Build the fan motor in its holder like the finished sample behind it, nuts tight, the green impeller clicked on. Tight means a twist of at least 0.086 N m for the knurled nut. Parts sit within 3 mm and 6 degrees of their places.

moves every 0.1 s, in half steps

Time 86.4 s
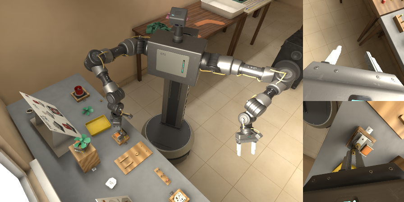C547 R451785448500600500504500400013e421680489 L639768394508582443401500485073e682685464

R500500500500550500500
R500500500500594500500
R500500500500620500500
R500500500500626500500
R500500500500630500500e488524506
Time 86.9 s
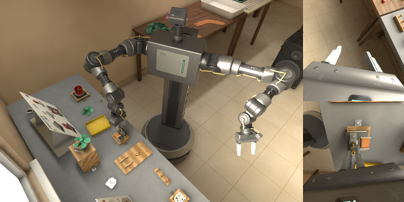C547 R451785448500600500435500424013e419684490 L639768394508582443401500486073e682685464

R500500500500630500500
R500500500500628500500
R500500498500628500500e490520506
R498500498500628500500
R498500498500628502500
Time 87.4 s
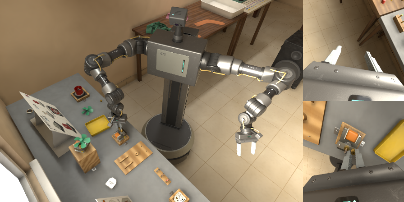C547 R451785448500600501403500525013e417690491 L639768394508582443401500485073e682685464

R498500500500628502500e500504500
R498500500500628502500e500496500
R498500500500628502500
R498500500500630502500e500496500
R498500500500628500500
